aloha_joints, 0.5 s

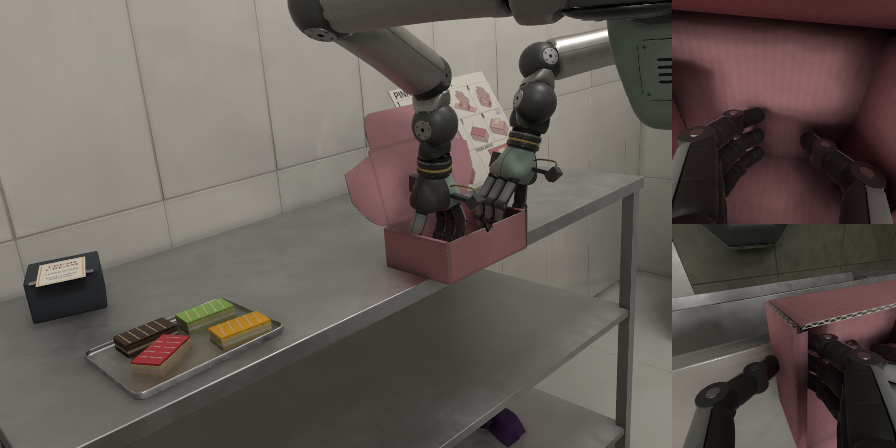R joints 65 47 -84 116 -64 -18 63, 455 -108 836, 12 33 -94, 3 94 34, 17, tips 0 -13 142, 23 22 146, 0 22 147, -23 22 147. L joints 92 15 -117 100 -59 -10 82, 502 31 822, 14 -7 -99, 2 100 -7, 35, tips 0 25 144, 23 -28 146, 0 -28 147, -23 -28 147. Torso joints 740. Base. Camera -222 851 1214, 74 -61 -29, -66 -75 -10
[1.610, 0.268, -2.034, 1.740, -1.032, -0.173, 1.428, 0.28, 0.000, 0.025, 0.144, 0.023, -0.028, 0.146, 0.000, -0.028, 0.147, -0.023, -0.028, 0.147, 1.141, 0.829, -1.461, 2.025, -1.125, -0.308, 1.092, 0.14, 0.000, -0.013, 0.142, 0.023, 0.022, 0.146, 0.000, 0.022, 0.147, -0.023, 0.022, 0.147, 0.740, 0.000, 0.000, 0.000]

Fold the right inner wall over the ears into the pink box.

[1.589, 0.266, -2.049, 1.726, -1.015, -0.188, 1.415, 0.35, 0.000, 0.035, 0.146, 0.023, -0.030, 0.148, 0.000, -0.028, 0.147, -0.023, -0.028, 0.147, 1.133, 0.846, -1.455, 2.026, -1.108, -0.295, 1.074, 0.01, 0.000, 0.002, 0.135, 0.023, 0.011, 0.143, 0.000, 0.009, 0.143, -0.023, 0.007, 0.142, 0.738, 0.000, 0.000, 0.000]
